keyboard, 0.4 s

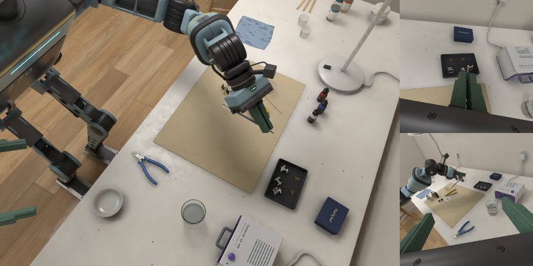R -274 480 184, 88 32 35, 34 8 -94, 110. L 188 659 394, 51 62 -59, -73 -5 -68, 4. Camera 1575, 3 87 49, 100 -3 0

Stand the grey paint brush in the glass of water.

L> a42 r19 s91 k13 e8 l6 z2
